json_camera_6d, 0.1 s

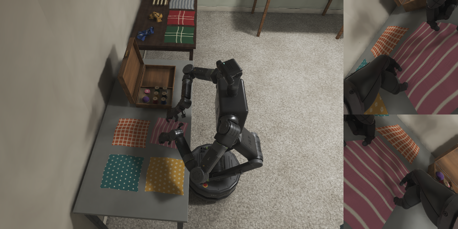R 3 52 1892, 4 62 78, -100 4 2, 25, tips 15 19 124, 15 75 125, 6 44 74, -10 40 66, -22 39 60. L -46 204 1774, 3 63 77, 87 36 -33, 24, tips 15 -20 124, 15 -74 125, 6 -44 74, -10 -40 66, -21 -39 59. Base. Camera 2336, -2 -62 -78
{"right": {"position": [0.003, 0.052, 1.892], "rotation": [0.022, 0.785, -0.620, -0.999, 0.042, 0.017], "gripper": 0.025, "thumb": [0.015, 0.019, 0.124], "index": [0.015, 0.075, 0.125], "middle": [0.006, 0.044, 0.074], "ring": [-0.010, 0.040, 0.066], "little": [-0.022, 0.039, 0.060]}, "left": {"position": [-0.046, 0.204, 1.774], "rotation": [0.488, -0.684, 0.543, 0.873, 0.363, -0.327], "gripper": 0.024, "thumb": [0.015, -0.020, 0.124], "index": [0.015, -0.074, 0.125], "middle": [0.006, -0.044, 0.074], "ring": [-0.010, -0.040, 0.066], "little": [-0.021, -0.039, 0.059]}, "base": [0.000, 0.000, 0.000]}

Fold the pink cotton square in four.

{"right": {"position": [0.004, 0.054, 1.894], "rotation": [0.023, 0.784, -0.620, -0.999, 0.041, 0.016], "gripper": 0.025, "thumb": [0.015, 0.019, 0.124], "index": [0.016, 0.074, 0.125], "middle": [0.006, 0.044, 0.075], "ring": [-0.010, 0.040, 0.067], "little": [-0.021, 0.039, 0.060]}, "left": {"position": [-0.045, 0.204, 1.774], "rotation": [0.487, -0.684, 0.543, 0.873, 0.363, -0.327], "gripper": 0.024, "thumb": [0.015, -0.019, 0.124], "index": [0.015, -0.074, 0.125], "middle": [0.006, -0.044, 0.075], "ring": [-0.010, -0.041, 0.066], "little": [-0.021, -0.039, 0.059]}, "base": [0.000, 0.000, 0.000]}
